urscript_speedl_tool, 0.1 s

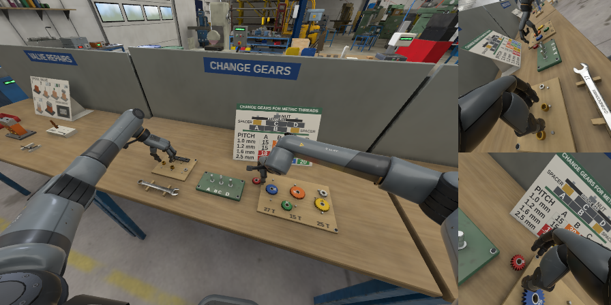R 147 537 443, 0 100 1, 8 -1 100, 57, tips 17 10 124, 27 83 125, 6 84 125, -13 40 67. L -315 528 535, -1 100 -1, -99 -1 -11, 36, tips 17 -20 124, 26 -73 125, 6 -73 124, -13 -40 67. Base. Head 7 42. Camera 602, 0 67 74, 100 0 0

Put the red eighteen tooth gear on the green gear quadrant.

speedl(in_tool([0.000, 0.000, 0.000, 0.00, 0.00, 0.00]), a=5) # right
rq_move(103) # right
set_thumb([0.000, 0.000, 0.000]) # right
set_index([0.000, 0.000, 0.000]) # right
set_middle([0.000, 0.000, 0.000]) # right
set_ring([0.000, 0.000, 0.000]) # right
speedl(in_tool([0.000, 0.000, 0.000, 0.00, 0.00, 0.00]), a=5) # left
rq_move(158) # left
set_thumb([0.000, 0.000, 0.000]) # left
set_index([0.000, 0.000, 0.000]) # left
set_middle([0.000, 0.000, 0.000]) # left
set_ring([0.000, 0.000, 0.000]) # left
set_base([0.000, 0.000, 0.00])
set_head([0.00, 0.00])
